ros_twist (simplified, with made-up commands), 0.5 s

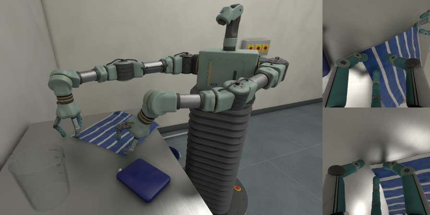R 586 -562 24, 0 1 -100, -68 73 1, 46, tips 0 -40 147, 23 14 147, -24 13 147. L 565 -294 34, 8 -56 -82, 12 -81 57, 47, tips 0 32 146, 27 -16 147, -27 -16 147. Camera 1023 76 446, -83 -39 -41, -42 91 0

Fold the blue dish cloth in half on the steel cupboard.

right_twist: {linear: {x: -0.003, y: 0.001, z: -0.016}, angular: {x: 0.00, y: 0.00, z: 0.00}}
right_gripper: {position: 0.046}
right_thumb: {thumb_x: 0.000, thumb_y: 0.000, thumb_z: 0.000}
right_index: {index_x: 0.000, index_y: 0.000, index_z: 0.000}
right_middle: {middle_x: 0.000, middle_y: 0.000, middle_z: 0.000}
left_twist: {linear: {x: 0.000, y: -0.004, z: -0.017}, angular: {x: 0.00, y: 0.00, z: 0.00}}
left_gripper: {position: 0.048}
left_thumb: {thumb_x: 0.000, thumb_y: 0.000, thumb_z: 0.000}
left_index: {index_x: 0.000, index_y: 0.000, index_z: 0.000}
left_middle: {middle_x: 0.000, middle_y: 0.000, middle_z: 0.000}
